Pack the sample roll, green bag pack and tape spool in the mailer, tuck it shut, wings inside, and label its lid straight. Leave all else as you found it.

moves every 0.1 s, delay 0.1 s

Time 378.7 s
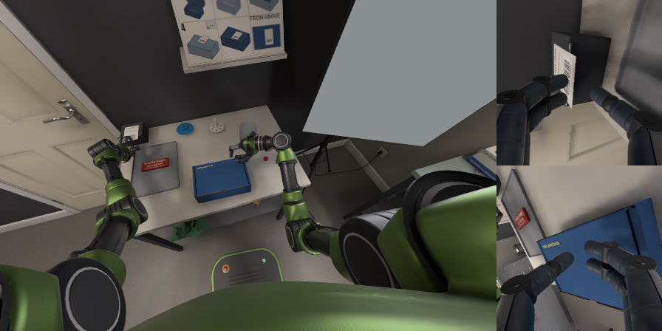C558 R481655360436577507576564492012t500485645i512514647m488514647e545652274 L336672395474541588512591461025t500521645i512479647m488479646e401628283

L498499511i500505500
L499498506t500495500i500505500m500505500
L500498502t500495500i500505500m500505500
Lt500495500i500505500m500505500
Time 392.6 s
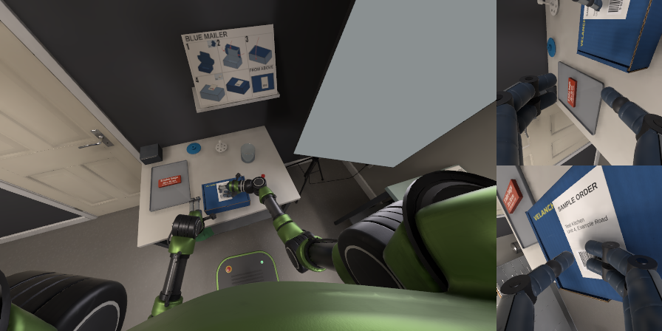C557 R462715340436577508576564492012t500485645i512515647m488515647e546655260 L436688312481558579515581444050t500534646i512467646m488467646e438646192

R503505488
L500500500
hold
Ri500509502m500506501
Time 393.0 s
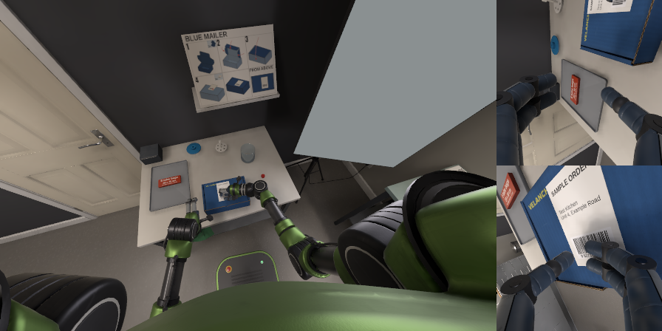C557 R463715337436576508576564492012t500485645i512515647m488515647e546655258 L435688311480557580514582445050t500534646i512467646m488467646e438646191

hold
R501503496t500495500i500513502m500510501
R503497497t500487500i500524501m500521500
R506490497t500481500i500533499m500530499
R513480499i500533499m500530499
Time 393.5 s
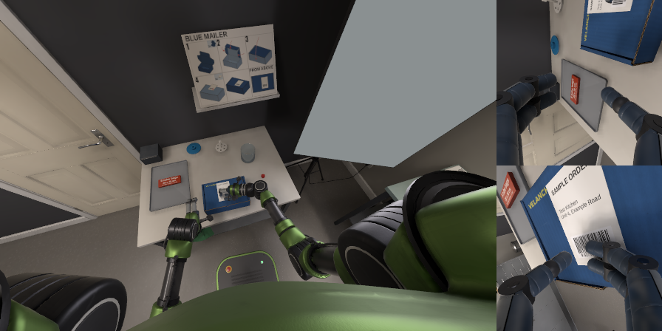C557 R463714337436577507576564492026t500478645i512521647m488522646e547655257 L435688311480557580514582445050t500534646i512467646m488467646e438646191

R522473500500501501500i500528498m500524498
R533471502500501502500t500497500m500509499
R542473502501502503500i500494500m500492501
R547475502501503504500i500484501m500487501
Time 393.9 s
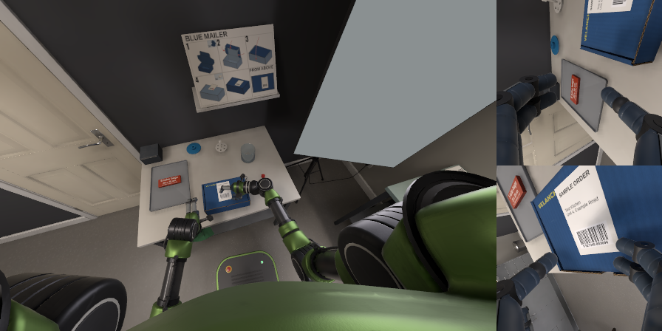C558 R472705337435576508575565491066t500466645i512551645m488547645e549655251 L435688311480557580514582445050t500534646i512467646m488467646e438646191

R549477501501503505500i500483501m500488501
R550478502500503505500
R548479502500503504500m500496500
R541482502500502503500
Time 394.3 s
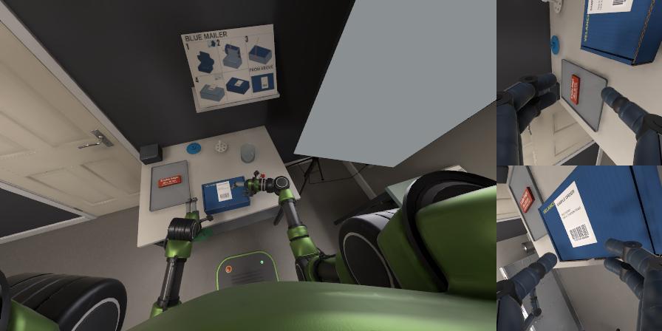C557 R486698338432572511571569490052t500466645i512535646m488535646e550655246 L435688311480557580514582445050t500534646i512467646m488467646e438646191

R531486501500501502500
R519491500
R509496500500500501500
hold
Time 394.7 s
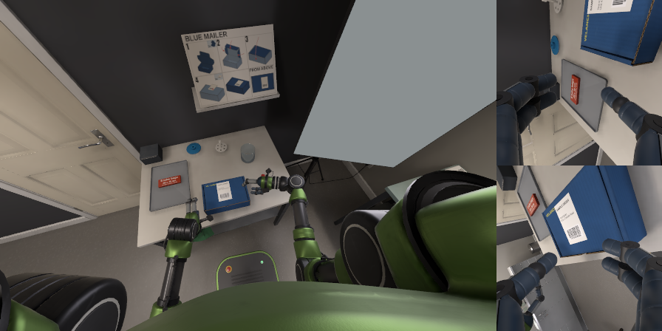C557 R498692339430570513569571488050t500466645i512534646m488533646e549655244 L435688311480557580514582445050t500534646i512467646m488467646e438646191

hold
hold
R500500499
hold
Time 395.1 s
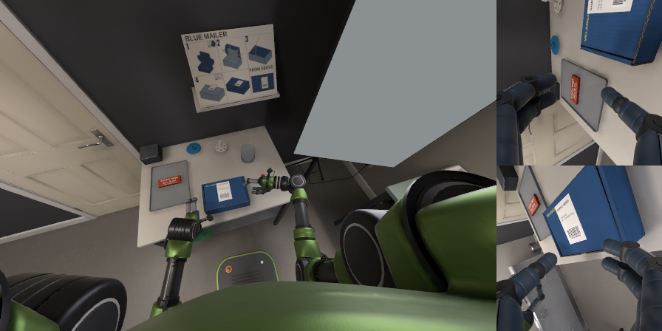C557 R499692339429570512569572488050t500466645i512534646m488533646e549655244 L435688311480557580514582445050t500534646i512467646m488467646e438646191

hold
hold
hold
R500500500
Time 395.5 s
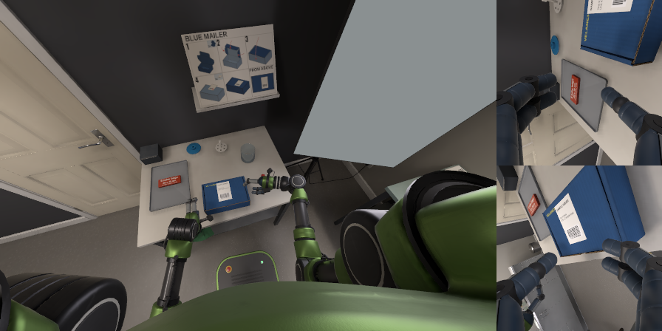C557 R499692339429570512569572488050t500466645i512534646m488533646e549655244 L435688311480557580514582445050t500534646i512467646m488467646e438646191

hold
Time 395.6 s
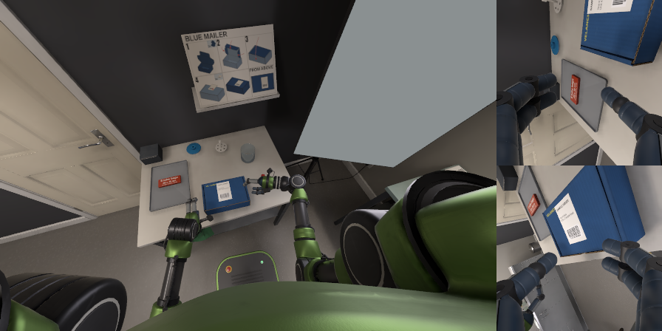C557 R499692339429570512569572488050t500466645i512534646m488533646e549655244 L435688311480557580514582445050t500534646i512467646m488467646e438646191

hold
R500500499
done
